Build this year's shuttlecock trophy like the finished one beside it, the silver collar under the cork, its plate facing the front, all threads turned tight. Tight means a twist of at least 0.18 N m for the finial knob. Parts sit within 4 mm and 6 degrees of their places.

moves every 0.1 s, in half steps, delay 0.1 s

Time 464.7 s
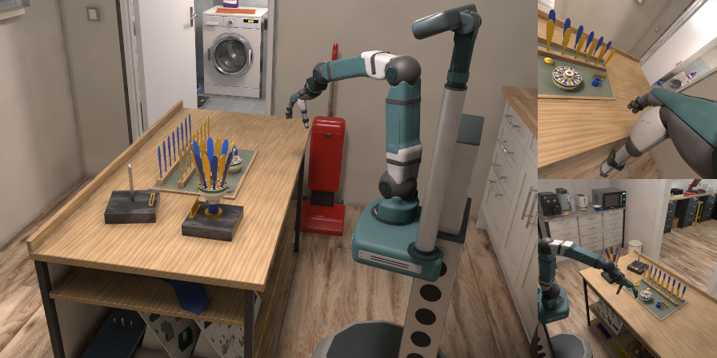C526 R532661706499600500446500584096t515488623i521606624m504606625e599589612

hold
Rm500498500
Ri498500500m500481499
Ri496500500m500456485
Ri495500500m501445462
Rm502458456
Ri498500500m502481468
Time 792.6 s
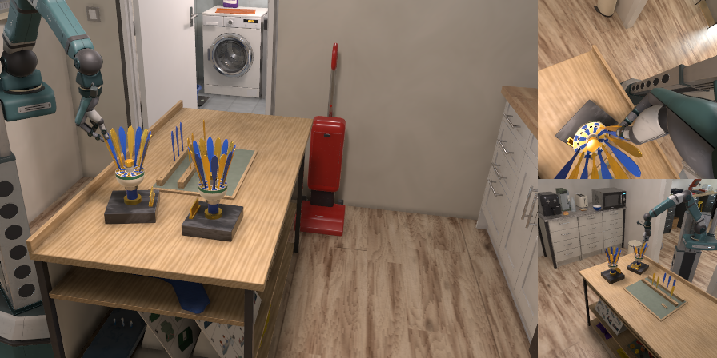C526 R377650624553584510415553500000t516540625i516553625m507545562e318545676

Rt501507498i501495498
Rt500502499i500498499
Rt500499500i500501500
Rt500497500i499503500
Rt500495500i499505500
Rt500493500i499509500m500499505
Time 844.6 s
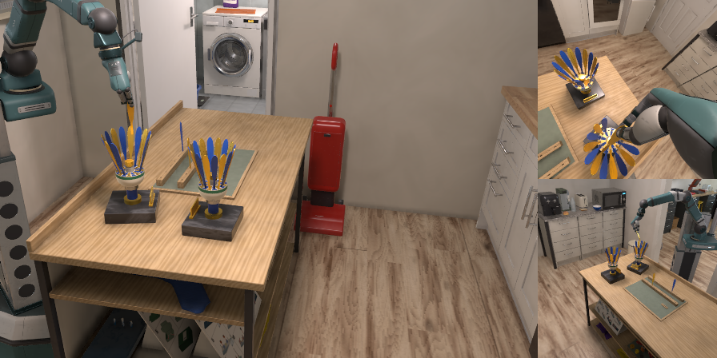C526 R401621617511589545519543412000t515539625i517551626m507545563e321546677

R473582432501526496500
R476576443501522496500
R481566454500516497500t502510497i501492498
R488554473500510497500
R495542489
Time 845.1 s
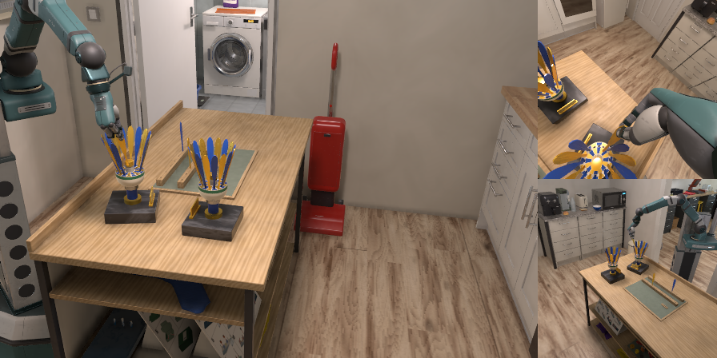C526 R396641602522588543502544410000t515539625i517551626m507545563e323554667

R497524497
hold
hold
R499498501500500500500
hold
hold
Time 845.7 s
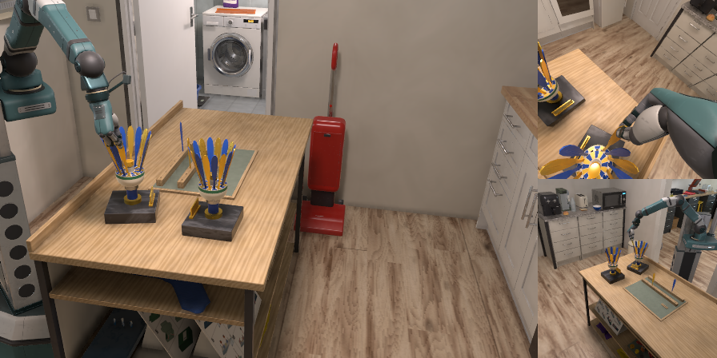C526 R396645601522588543501543410000t515539625i517551626m507545563e324555666

R501506501
R506510503
hold
R501502501
hold
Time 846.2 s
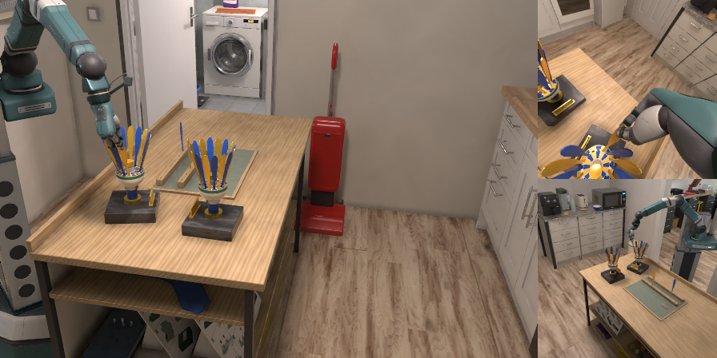C526 R396646601522588543502544410000t515539625i517551626m507545563e324556665

hold
R500506500
R500512500
R500512500
R500506503
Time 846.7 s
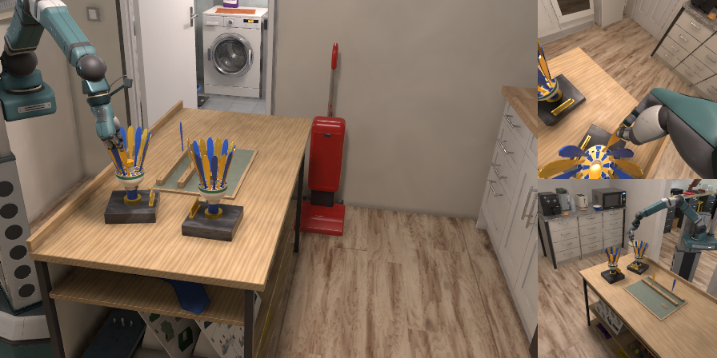C526 R396648601522588543502544410000t515539625i517551626m507545563e324556665

R500502508500498500500
R500500514
R498500521500498500500
R498500524500496500500
R498504521
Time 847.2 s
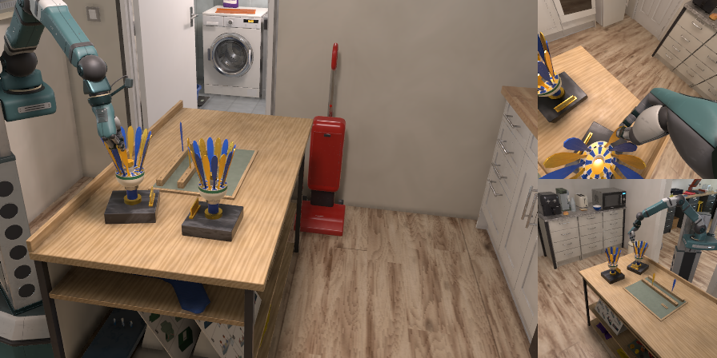C526 R396649605522588543503543410000t515539625i517551625m507545563e324555666

R498508516
R498508507
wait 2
Rt502508497i501495498
Rt501503499i500499499
Rt500499500i500501500
Rt500498500i499504501
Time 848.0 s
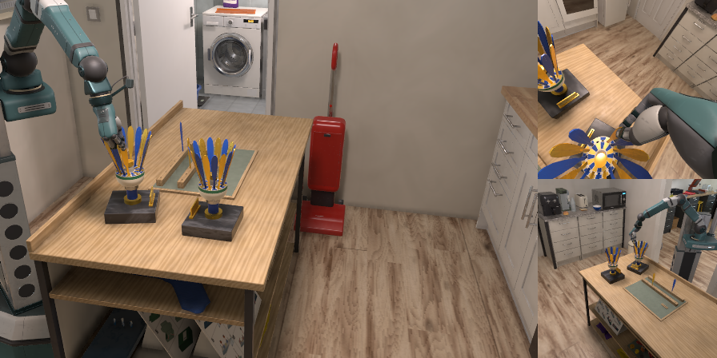C526 R396650607521588543504543410000t515538625i517550625m507545563e324554668

Rt500496500i499506501
Rt500492499i498515500m500499505
Ri498517499m500499506
Rt500498500i499509499m500500506
Rt500502500i500502500m500500503
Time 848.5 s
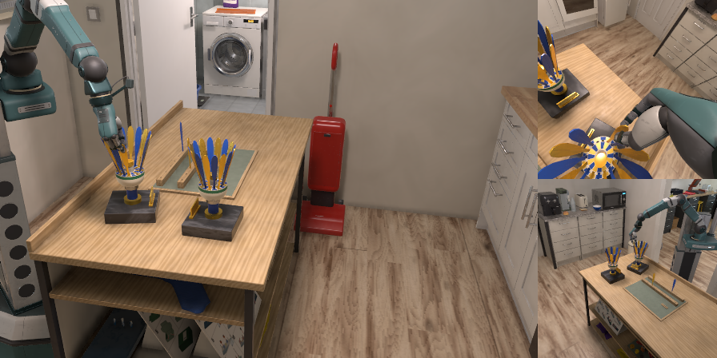C526 R396650608521588543504543410007t515530624i515560626m507544567e324554668

Rm500500502
R501496499i500497500m500500502
R502480493m500500502
R502464490i500499500m500500502
R506452506499496499500m499500502
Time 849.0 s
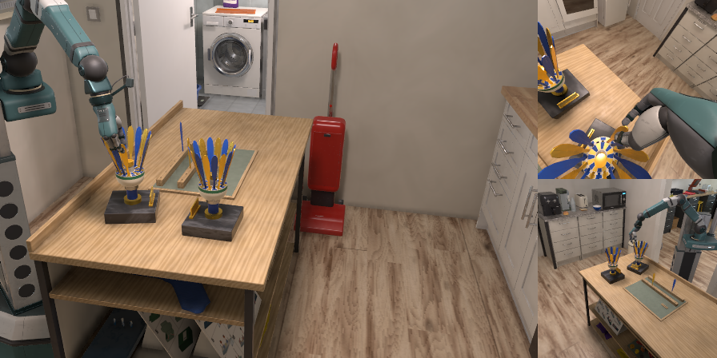C526 R396648607521588543504543410006t515532624i515562626m507544571e324554668

R512450530494488497500t500498500i500502500m499500502
R519462565492478497500m500500502
R524476594490472496500
R525490607489470494500m500500501
R523498611489470494500
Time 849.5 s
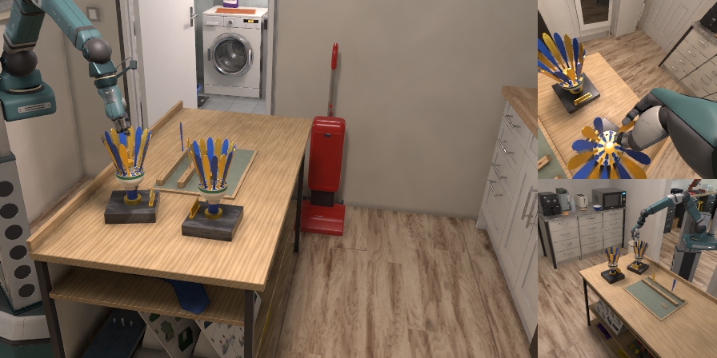C526 R399638618518589541518538409009t515530624i515563626m506544574e320546677

R522506612492470494500
R523510611492470494500
R523516611492468494500
R522520612492468494500
R521524611492468494500
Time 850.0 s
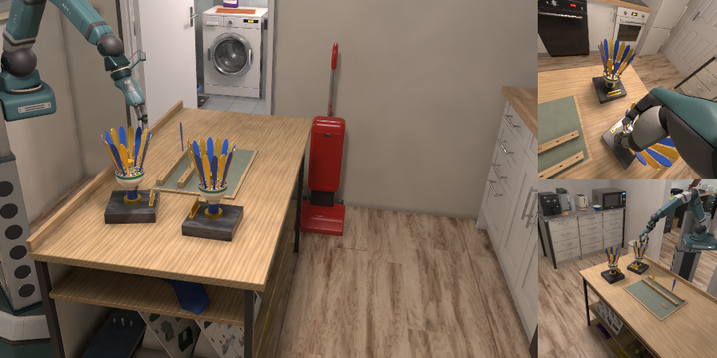C526 R405640647512592537545528415009t515530624i515564626m506544574e317540690

R521528611492468494500
R521530611493468493500
R519530612493468493500
R518532611493470493500
R518534611494468494500
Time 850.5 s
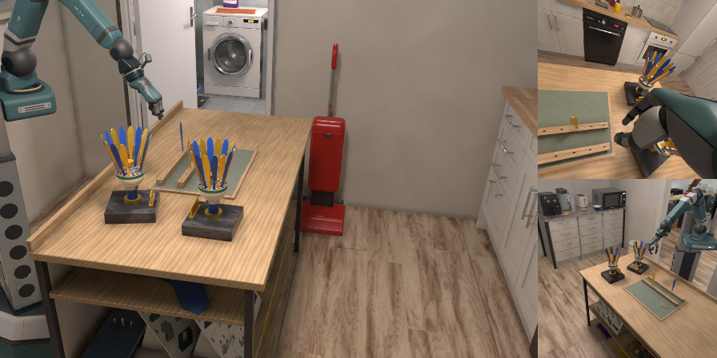C526 R410647675507595532570518431009t515530624i515564626m506544574e319538698

R519536609494468494500
R519536609493468493500
R518534611495468491500
R518532611495468491500
R518532611494468494500
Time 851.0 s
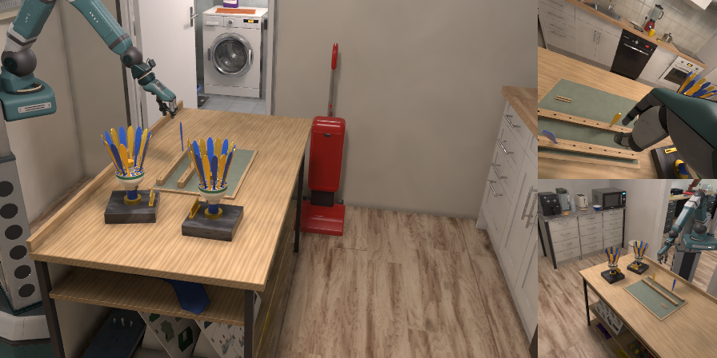C526 R414657703504596527588510453009t515530624i515564626m506544574e325541706

R518530611494468494500
R516528606493470493500
R512530596496472493500
R509538569497480494500
R505542540497490497500
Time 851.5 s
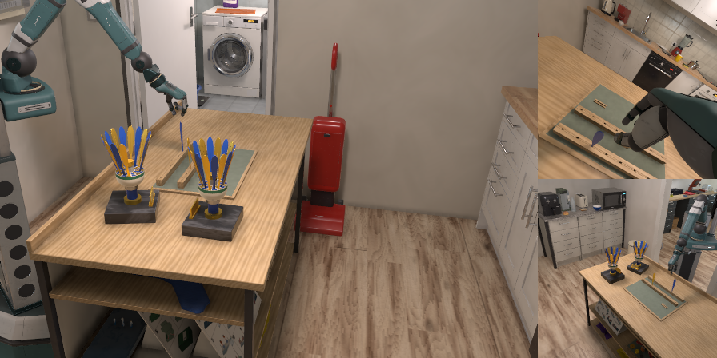C526 R419665729502598522598502480009t515530624i515564626m506544574e333546715

R503528517500496500500
R500510506
hold
hold
R500514500499496496500
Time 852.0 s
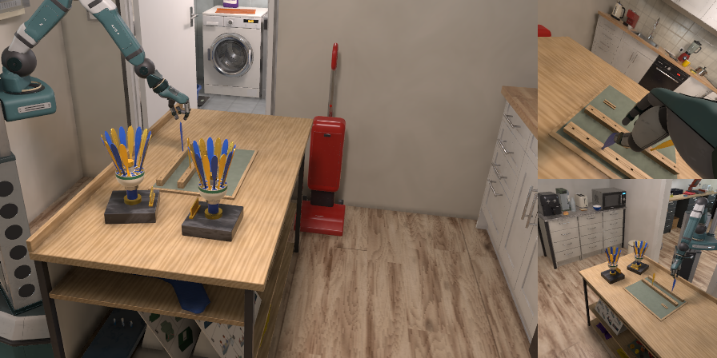C526 R419671735502598521599501484009t515530624i515564626m506544574e337549718

R497528500496492493500t501502500i500498500
R497530500t501501500i500499500
R499524501499498499500t500501500
R500520500t500501500i500499500
R500518500
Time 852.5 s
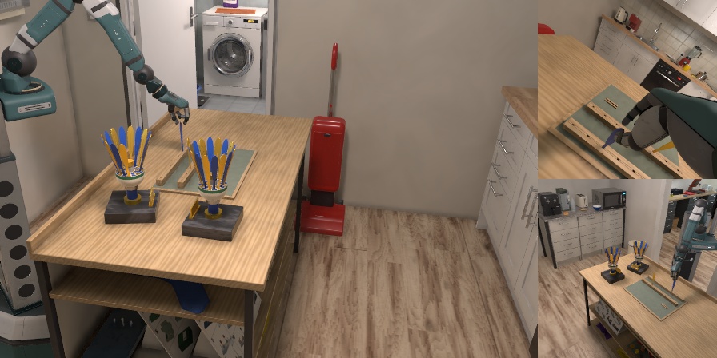C526 R419677735505598519599498488007t515531624i516563626m506544574e340552718

R500512500
hold
hold
Rt500505500i501495500
hold
